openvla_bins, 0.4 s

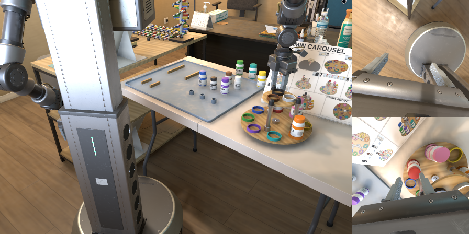R 422 -128 1190, 4 86 52, 40 46 -79, 45. L -480 106 1392, 7 81 58, 95 12 -28, 110. Base. Camera 1373, -3 -86 -51

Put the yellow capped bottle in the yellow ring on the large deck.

102 85 139 122 76 104 105 128 128 128 128 128 128 255 128 128 128
